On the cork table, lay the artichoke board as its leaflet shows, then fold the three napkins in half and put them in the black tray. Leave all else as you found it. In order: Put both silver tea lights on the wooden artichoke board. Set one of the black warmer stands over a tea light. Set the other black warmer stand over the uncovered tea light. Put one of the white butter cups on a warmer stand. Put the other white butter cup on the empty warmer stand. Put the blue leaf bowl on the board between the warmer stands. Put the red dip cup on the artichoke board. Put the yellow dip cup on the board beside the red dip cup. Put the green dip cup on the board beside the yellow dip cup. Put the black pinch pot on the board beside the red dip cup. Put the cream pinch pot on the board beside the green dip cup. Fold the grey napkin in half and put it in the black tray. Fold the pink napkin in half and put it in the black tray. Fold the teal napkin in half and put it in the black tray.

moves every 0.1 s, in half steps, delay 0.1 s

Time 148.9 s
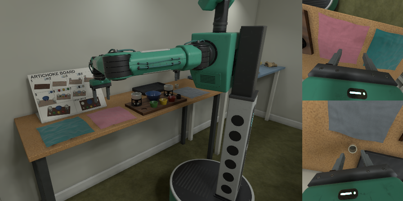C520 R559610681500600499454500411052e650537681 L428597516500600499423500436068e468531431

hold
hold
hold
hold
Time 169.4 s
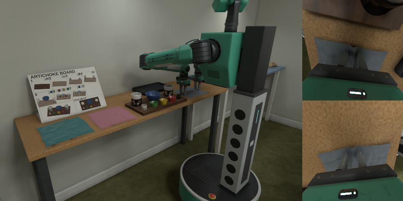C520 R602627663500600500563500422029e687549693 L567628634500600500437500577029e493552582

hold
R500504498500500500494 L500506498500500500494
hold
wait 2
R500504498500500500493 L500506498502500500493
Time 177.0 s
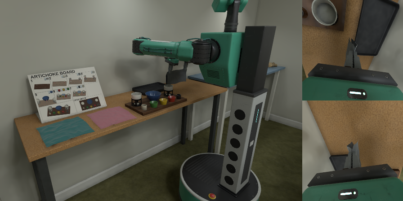C520 R573585680485597518561523424002e670531697 L537586650486597518439477575002e482526572

R431504515514500510500 L427502513514500512500
R432504517514500510500 L427504513512500512500
R434504516514500510500 L427502511512498510500
R434502516514502510500 L429502511512498510500
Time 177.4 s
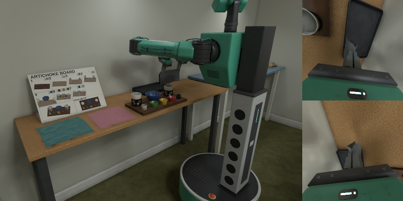C520 R558585684478594526559534427002e659532697 L523587654479594527441466573002e478525566

R434502516514502510500 L429502511512500512500
R434502516514500510500e444496492 L429504511512500512500
R434502516514500510500 L429504511512500510500
R434500518513500508500 L429502511511498508500e490500477
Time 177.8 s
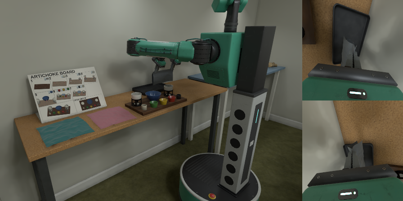C520 R544586687472590534556544430002e648533696 L509587657472590535444456570002e475526559

R436504516511500508500 L427502511509498509500e490500477
R436502516511502506500 L429502511509500509500e493498481
R436502518509502507500 L429504511507500509500e493506483
R438504518509502507500 L431504511507498507500e493510483
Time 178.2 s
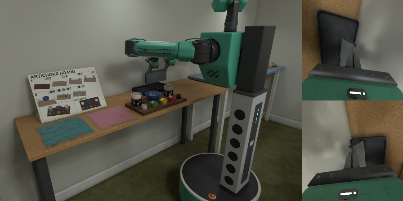C520 R529585690467585540554552434002e637533694 L494587660467585541446448566002e473526554

R440504517509500505500 L433504510507498507500e494506485
R448516516507500503500 L441516509
R456520517 L449522510
R470532517 L461532508
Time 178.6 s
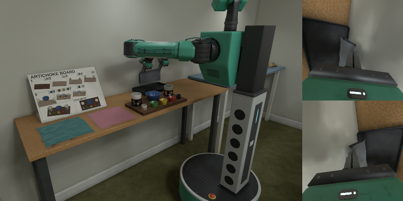C520 R516586693464582544552557436002e627534690 L481588663464582545448443563002e472528551

R478532518 L471532509
R488534516 L481532507
R496532513 L486530504
R500528510 L490528504
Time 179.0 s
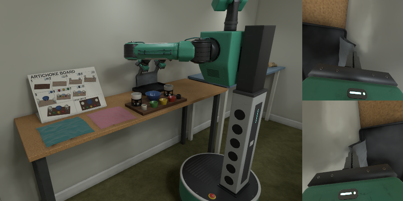C520 R509592696463582544552558437002e621538688 L475594666464582545448443564002e472531552

R502522510 L492524501
R503518508 L496518501
R505514505 L496514499
R507510505
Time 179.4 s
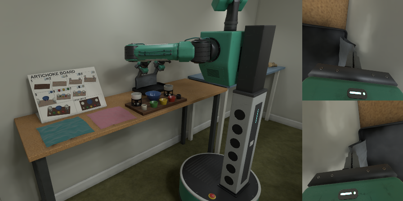C520 R508597697463582544551558437002e620540687 L473598667464582545448442564002e473534553

hold
hold
hold
hold
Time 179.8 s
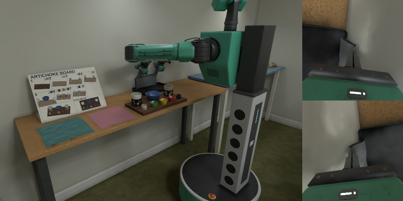C520 R508598697463582544551558437002e620541687 L473599667464582545448442564002e473534553

hold
hold
hold
hold
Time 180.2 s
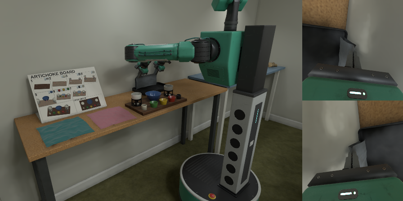C520 R508598697463582544551558437002e620541687 L473599667464582545448442564002e473534553

hold
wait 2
R508504501 L501506494
R510508498 L503510491
R514512496 L504512487
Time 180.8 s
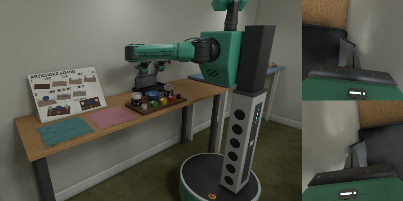C520 R508598697463582544551558437002e620541687 L473599667464582545448442564002e473534553

R515514494 L506512487
R517516491 L508514485
R519516489 L509518480
R520518487 L513518478
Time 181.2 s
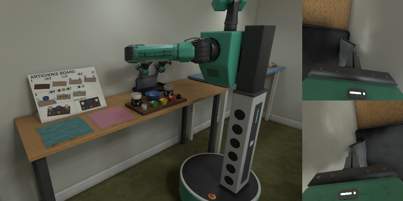C520 R510600695463582544551558437002e621542687 L475602666464582545448442563002e472535552

R522520484 L515520477
R522520486 L513520478
R520520487 L513522478
R520522487 L513520480
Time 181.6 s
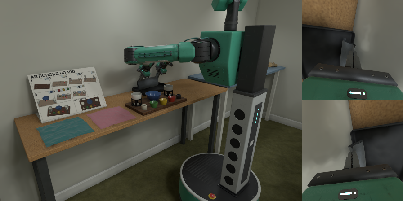C520 R512603692463582544551558437002e623544688 L478605662464582545448442563002e472537550

R522522486 L513522480
R522522484 L513522478
R520522487 L513522478
R520522487 L513522480
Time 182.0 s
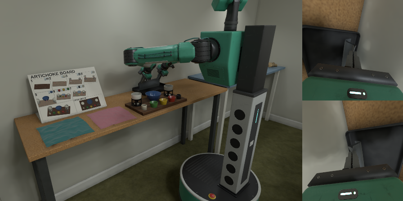C520 R516608688463582544551558437002e625547688 L481609658464582545448442563002e471540548

R520522487 L513522480
R520522487 L511522480
R520522485 L513522480
R520522487e504504499 L513524480e498502498
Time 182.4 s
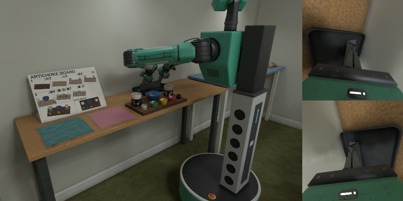C520 R518611685463582544551558437002e626549688 L483613655464582545448442563002e471542546

R520524487 L511524480e499504496
R520522487 L511522480
R520524485 L513522478
R518522487 L513522480
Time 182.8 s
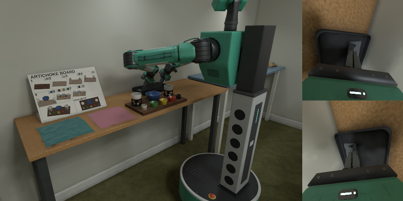C520 R521615681463582544551558437002e627550688 L486617652464582545448442563002e471543545

R518522487 L511524480
R518522487 L511522482
R519520489 L509518482
R517516491 L508516485
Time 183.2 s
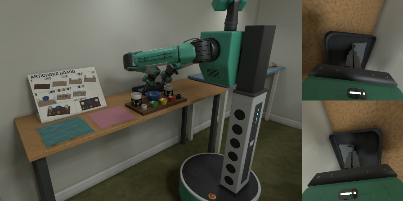C520 R523619678463582544551558436002e628553688 L489621648464582545448443563002e471546544

R515514494 L508514487
R514512496 L506512489
R512510496 L504508489
L501506492
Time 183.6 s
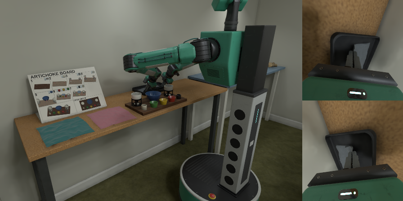C520 R525622676463582544551558437002e629555688 L491623646464582545448443563002e471547543

hold
hold
hold
R507502503500502500514 L499502496498498502514
hold
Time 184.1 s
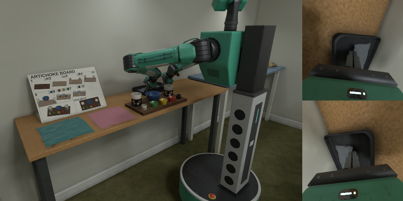C520 R525622676463582544551558436002e629555687 L491624646464582545448443563002e471547542

hold
hold
hold
hold
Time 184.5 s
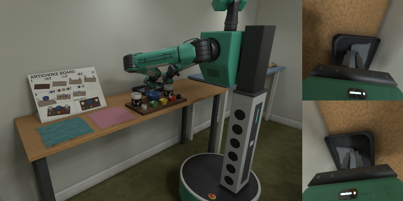C520 R526622676463582545551558436016e629555688 L490624645463582544448443563016e471547543

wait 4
R504500501 L504500501
hold
hold
hold
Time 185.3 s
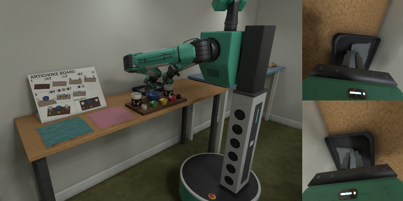C520 R526622676464582545551558436016e629555688 L491624646463582544448443563016e471548543

R503496495 L506496497
R507492491 L509492493
R510488488 L510486488
R514484486 L512484486
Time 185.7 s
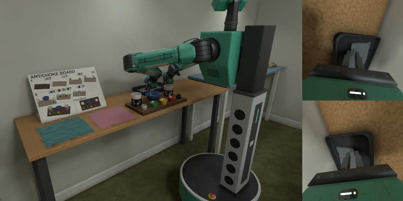C520 R527621675463582545551558436016e630555688 L492623645463582544448443563016e471547543

R514478484 L514478484
R515472481 L515474481
R515466481e501476506 L515466481e493476491
R514460484 L516460483
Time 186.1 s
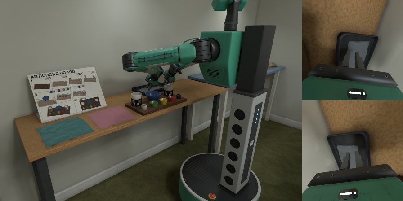C520 R530616672463582545551558436016e631553689 L494618642463582544448443563016e470545540

R514454484 L514452484
R516450483 L516452483
R516450483 L516450483
R514452484 L516452483
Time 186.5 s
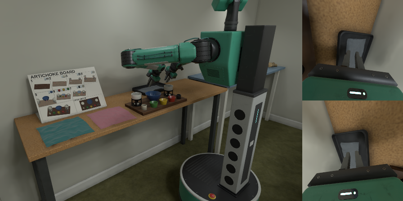C520 R532606669463582545551558436016e632548691 L497608638463582544448442563016e469540538

R512456486 L512456486
R510462486 L512462488
R508466489 L511468490e495476493
R509472491 L511470490e498474498
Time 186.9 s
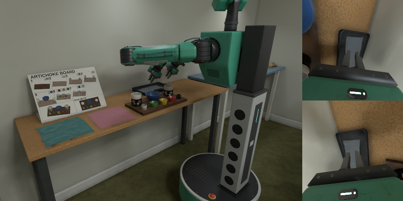C520 R535597666463582545551558436016e633544692 L499599635463582544448442563016e468536536

R509478493 L509476491500500500500
R507482493 L507482493
L503492495
hold
